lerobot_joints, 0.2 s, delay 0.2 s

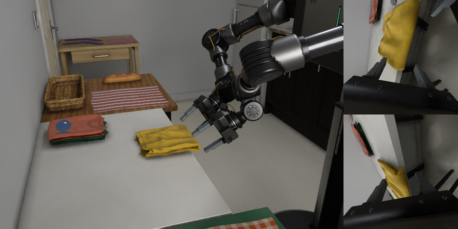R joints 59 34 -120 108 36 -60 -13, 544 -140 26, 80 21 -56, -56 -5 -82, 75. L joints 75 -9 -128 92 -69 -72 112, 533 -4 25, 83 -9 -55, -56 -4 -83, 75. Torso joints 801. Base. Camera 820 977 574, -17 -90 -40, -98 19 -2
{"right_j1.pos": 59.4, "right_j2.pos": 33.5, "right_j3.pos": -120.3, "right_j4.pos": 108.3, "right_j5.pos": 36.4, "right_j6.pos": -59.9, "right_j7.pos": -12.8, "right_grip.pos": 69, "left_j1.pos": 74.8, "left_j2.pos": -9.4, "left_j3.pos": -128.5, "left_j4.pos": 91.9, "left_j5.pos": -68.8, "left_j6.pos": -72.0, "left_j7.pos": 112.3, "left_grip.pos": 68, "t1.pos": 800.7, "forward.pos": 0.0, "left.pos": 0.0, "turn_left.pos": 0.0}

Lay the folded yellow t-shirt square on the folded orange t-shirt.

{"right_j1.pos": 59.1, "right_j2.pos": 32.6, "right_j3.pos": -118.2, "right_j4.pos": 104.2, "right_j5.pos": 30.6, "right_j6.pos": -57.4, "right_j7.pos": -8.1, "right_grip.pos": 69, "left_j1.pos": 76.4, "left_j2.pos": -9.0, "left_j3.pos": -132.1, "left_j4.pos": 89.6, "left_j5.pos": -56.4, "left_j6.pos": -69.4, "left_j7.pos": 103.6, "left_grip.pos": 68, "t1.pos": 800.7, "forward.pos": 0.0, "left.pos": 0.0, "turn_left.pos": 0.0}
